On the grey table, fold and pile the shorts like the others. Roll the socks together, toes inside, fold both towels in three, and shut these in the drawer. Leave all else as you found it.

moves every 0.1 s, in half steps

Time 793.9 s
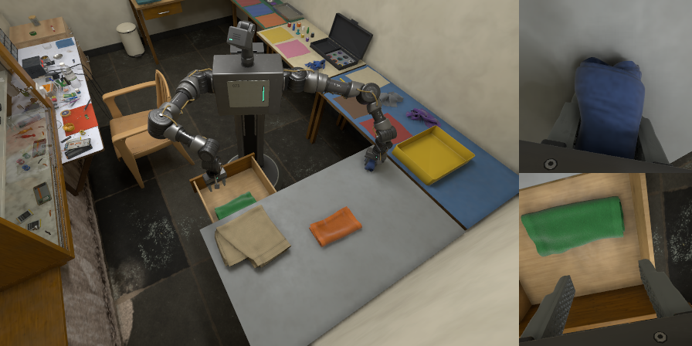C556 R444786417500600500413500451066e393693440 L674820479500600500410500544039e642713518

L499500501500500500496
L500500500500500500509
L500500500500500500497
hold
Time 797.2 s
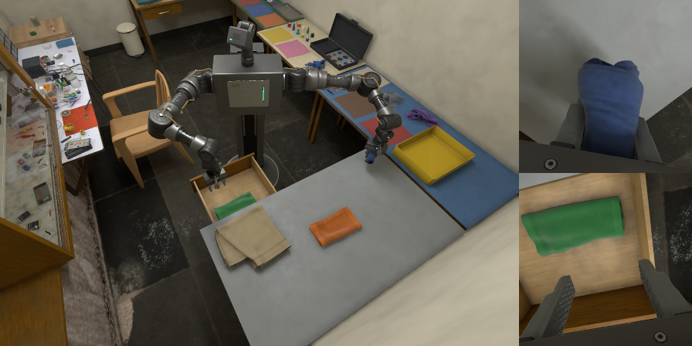C556 R444786417500600500413500451066e393693440 L667800478500600500412500548030e644708530

L499500501
hold
hold
hold
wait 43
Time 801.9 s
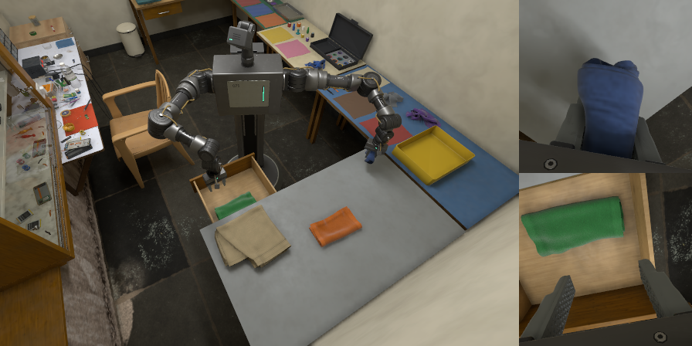C556 R444786417500600500413500451066e393693440 L667800478500600500412500548030e644708530

L486498498500502500500
L467496494500504500500
L446494490500506500500
L432492488500506500500
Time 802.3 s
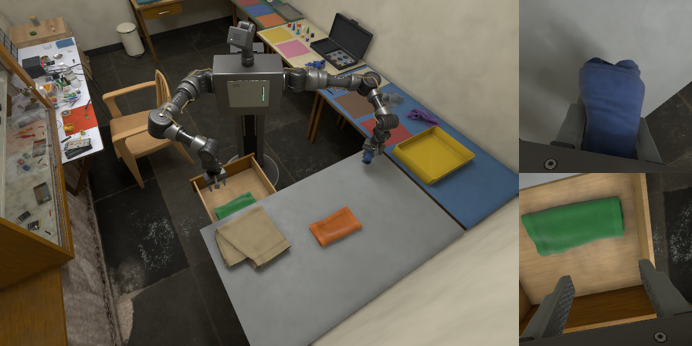C556 R445786417500600500413500451066e393693440 L661799477500600500413500550030e644708531

L426492485500506500500
L423492485500508500500
L423494485501508501500
L423494485501508501500
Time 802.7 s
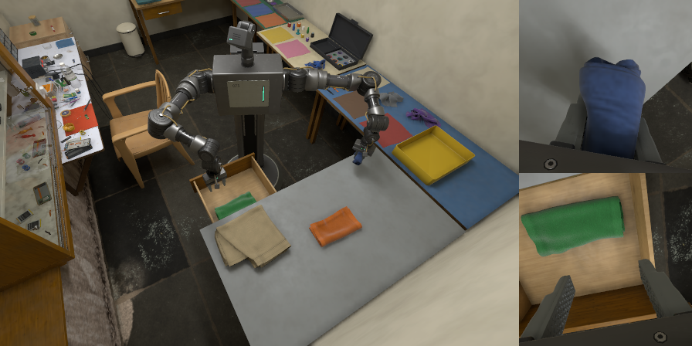C556 R444786417500600500413500451066e393693440 L646798474501600500416501554030e644708530

L423494485500506500500
L425494487500506500500
L423494488500508500500
L425496490501508501500
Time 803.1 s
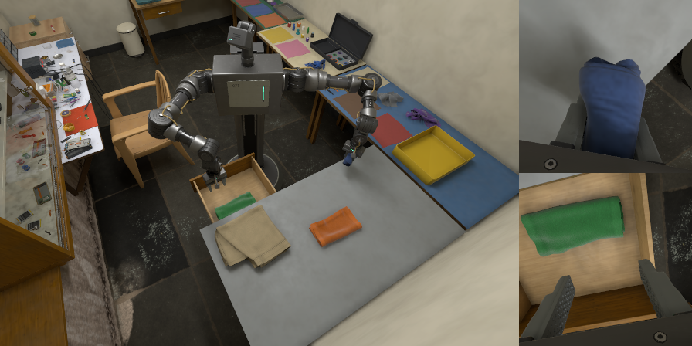C556 R444786417500600500413500451066e393693440 L630797471501600500419501558030e644707526

Re500502500 L425496487500508503500e495490462
Re503496500 L425496487499506501500
L425496487500506500500
L423498488500508500500
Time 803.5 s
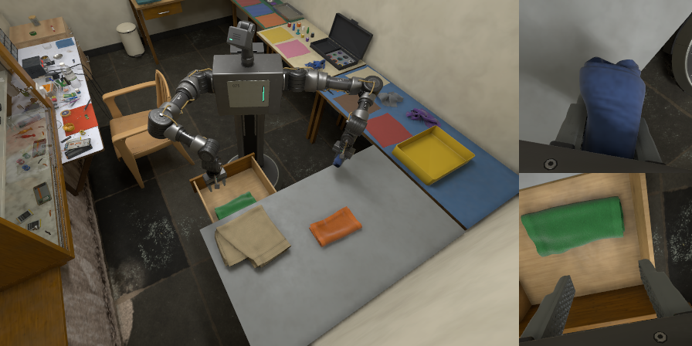C556 R444786417500600500413500451066e394692440 L617796469501600500421501561030e642706517

L423498488500508500500
L423498488501508501500
L425500490501508501500
L423500488500508500500e475490433
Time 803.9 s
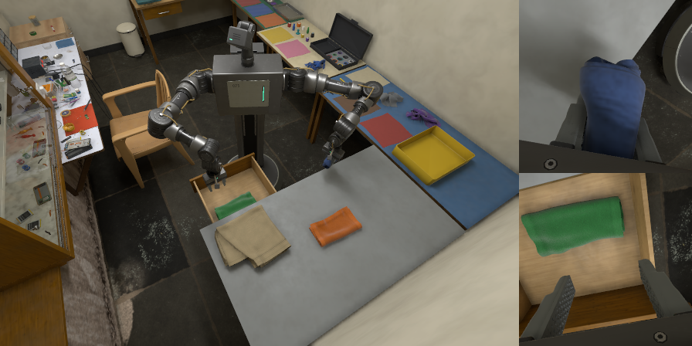C556 R444786417500600500413500451066e394692440 L600796466501600501425500566030e639705505

L423500488499508501500
L422500490500508500500
L423502491500508500500
L422502490500508500500
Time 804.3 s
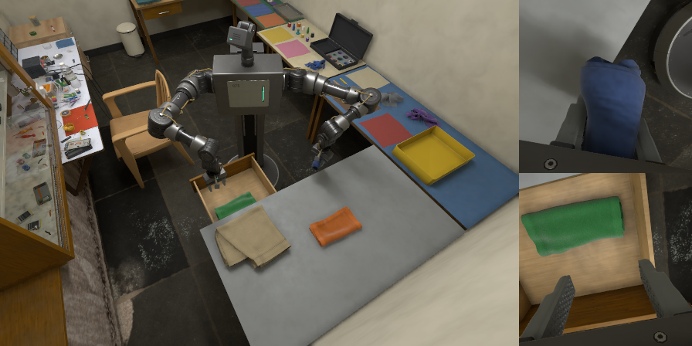C556 R444786417500600500413500451066e394692440 L584796463501600500429501570030e632704490

L422502490500508503500
L422502490501508501500
L422502490500508500500e443498427
L420504491500508500500e437494427
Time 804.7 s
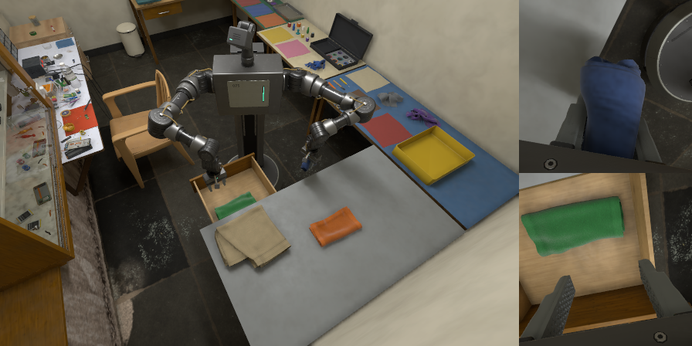C556 R444786417500600500413500451066e394692440 L571797461501600500432500574030e622705475

L420504491499508501500e427484429
L423504491500508500500e424482432
L425502490500508500500e423492439
L423506491500508500500e423506444
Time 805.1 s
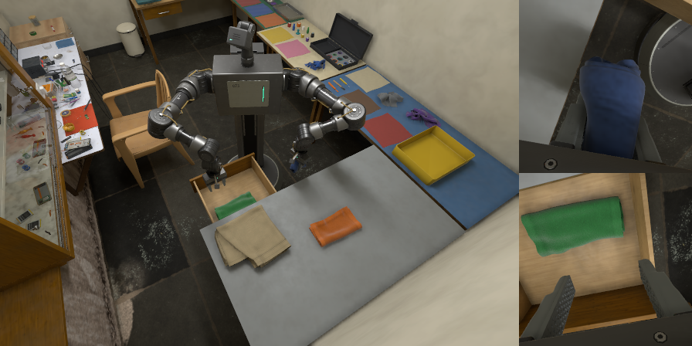C556 R444786417500600500413500451066e394692440 L553798459501600500437500578030e607702461

L423506491500510500500e422504449
L423506488499508501500
L425506490499508501500
L426508491500508500500
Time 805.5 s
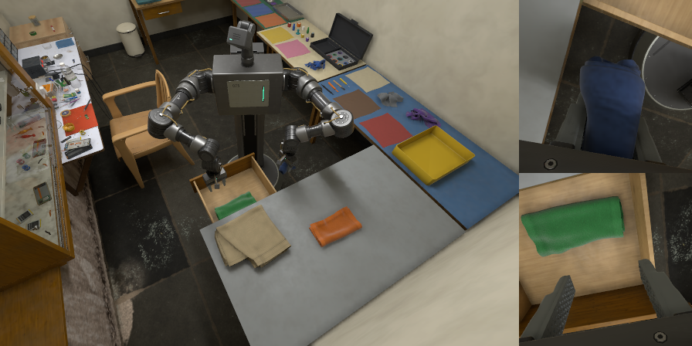C556 R444786417500600500413500451066e394692440 L538799457500600500442500581030e591704452

L428508490500508500500
L428508490501508501500
L426510491501508501500
L425512490500506500500
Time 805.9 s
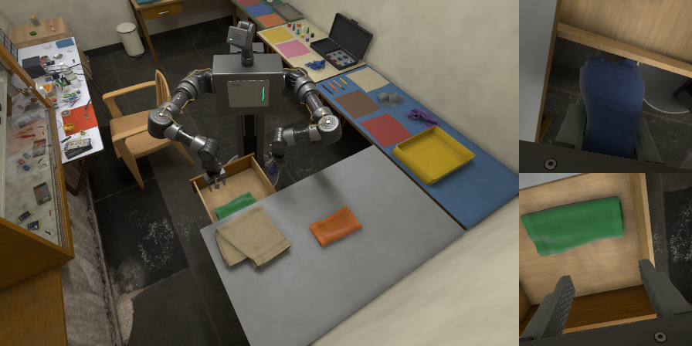C556 R444786417500600500413500451066e394692440 L523801454500600501446500584030e577706446

L420518488499504501500
L416524487499504501500
L418534488500504500500e413526490
L425538487500504500500e418526494
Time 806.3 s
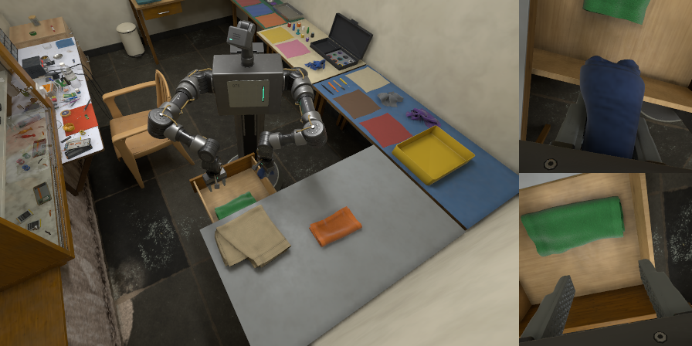C556 R444786417500600500413500451066e394692440 L509805452500600500449500586030e560711442

L436544489499504501500
L453546492499504501500
L473552494
L487560496
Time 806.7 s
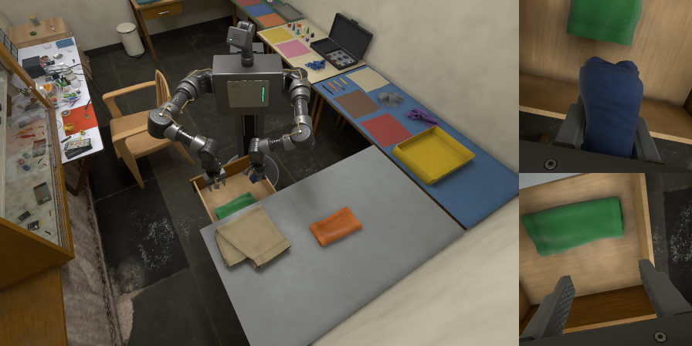C556 R444786417500600500413500451066e394692440 L496816450500600501451500587030e549718442

L494570497e490560510
L497578497e492570514
L499582499e493566516
L500578500
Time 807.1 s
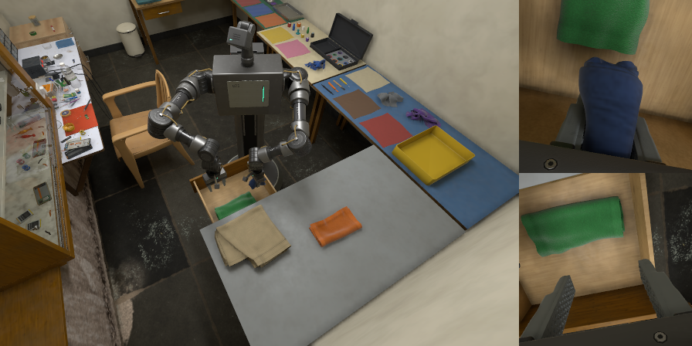C556 R444786417500600500413500451066e394692440 L495831449500600501451500587030e547731445

L501576501
L503574503
L503560500
L501544501
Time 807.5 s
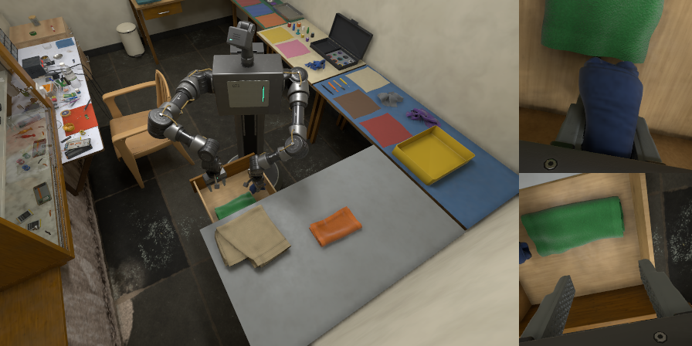C556 R444786417500600500413500451066e394692440 L496844449500600501451500587030e546741448

L501522501
L501508501
hold
L500500500
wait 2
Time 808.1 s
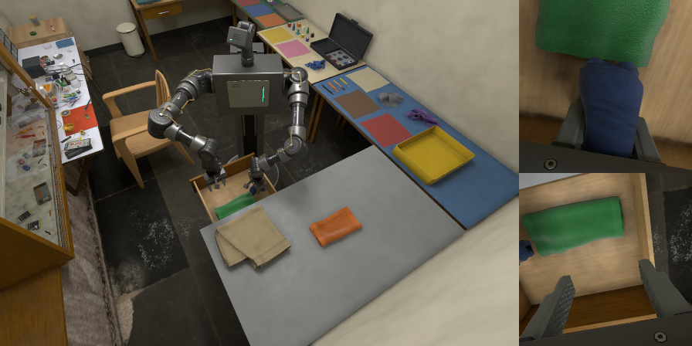C556 R444786417500600500413500451066e394692440 L496849449500600500451500587030e545743449

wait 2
L501502501
L504508501
L504512501
L504512501
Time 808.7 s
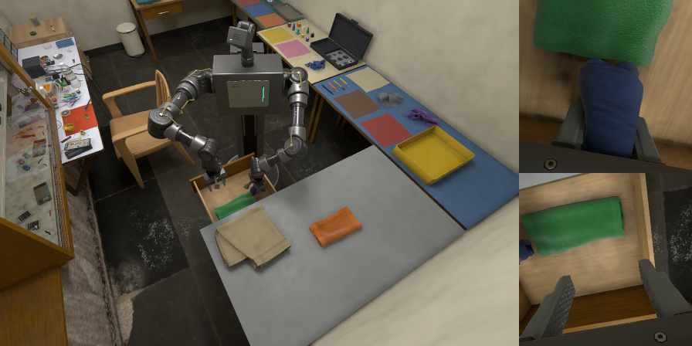C556 R444786417500600500413500451066e394692440 L497850450500600500451500587030e546744450

L503510503
L503510503
L503512503
L504512501
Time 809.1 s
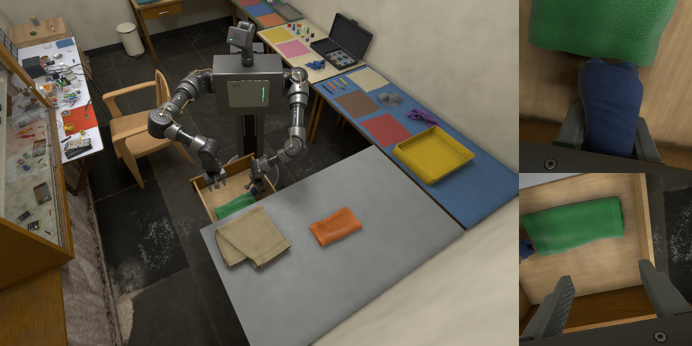C556 R444786417500600500413500451066e394692440 L497853450500600500451500587030e546745450

L504512501499500499500
L503510500
L501512501
L501512501
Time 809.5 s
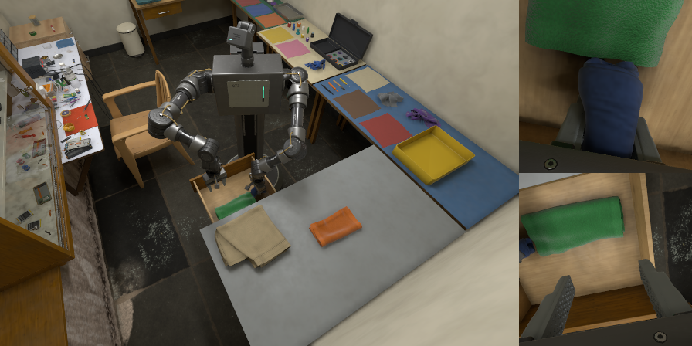C556 R444786417500600500413500451066e394692440 L498855450501600500451501587030e545747451

L502512504
L501512501
L501512501
L500512500
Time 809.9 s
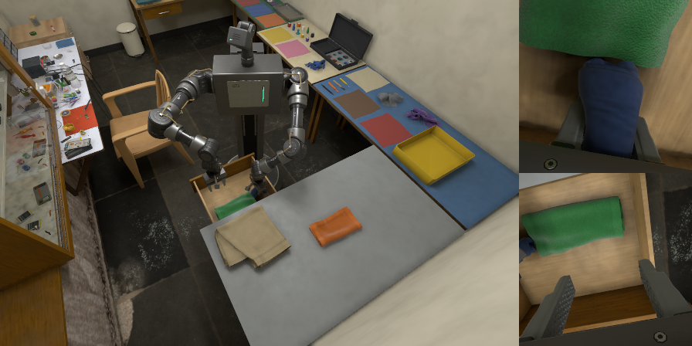C556 R444786417500600500413500451066e394692440 L498857450501600500451501587030e545749452

L500510500
L501512501
L501512501
L501510501
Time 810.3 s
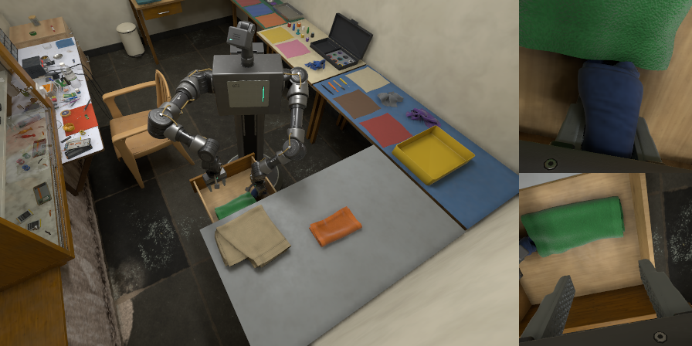C556 R444786417500600500413500451066e394692440 L498860451501600500451501587030e545750453

L500506500
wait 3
L500500500500500500540
L500500500500500500540
L500500500500500500540
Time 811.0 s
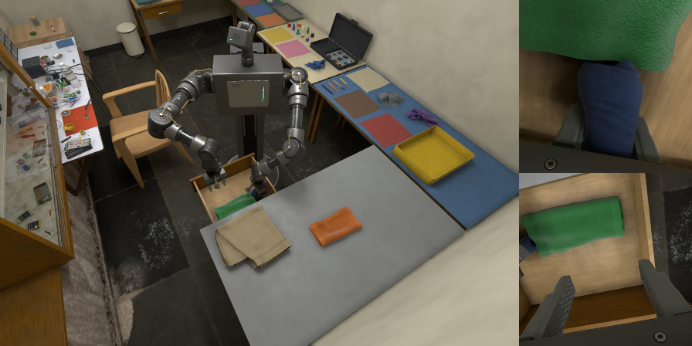C556 R444786417500600500413500451066e394692440 L498860451501600500451500587031e544751453

L500500500500500500540
L500500500500500500540
L500500500500500500540
L500500500500500500536
